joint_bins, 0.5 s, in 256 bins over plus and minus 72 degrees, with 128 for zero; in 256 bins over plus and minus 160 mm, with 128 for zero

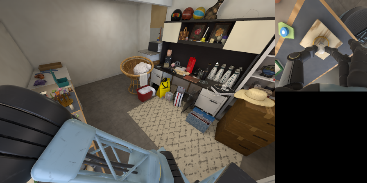R joints -71 34 -25 124 31 28 157, 401 403 91, 0 0 -100, -70 -71 0, 18, tips 0 -22 175, 30 94 176, 0 19 177, -30 95 176. Torso joints 526. Base. Camera 16 160 894, 70 -41 -58, -50 -87 0

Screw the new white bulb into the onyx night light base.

129 128 129 128 127 128 126 34 128 116 132 128 128 128 128 145 135 128 128 128 128 128 128 128
